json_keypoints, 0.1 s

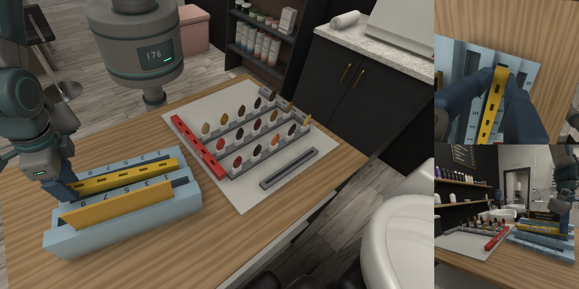R 545 -421 100, -2 -7 -100, -97 25 0, 25. Base. Camera 953 -311 551, -52 40 -76, 59 80 2
{"arm": {"points": [547.2, -412.2, 219.5, 566.4, -426.3, 99.7, 522.7, -414.8, 99.9]}, "base": [0.0, 0.0, 0.000]}

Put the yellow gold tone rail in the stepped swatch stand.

{"arm": {"points": [547.0, -412.1, 220.3, 561.5, -424.4, 100.5, 527.7, -415.4, 100.6]}}
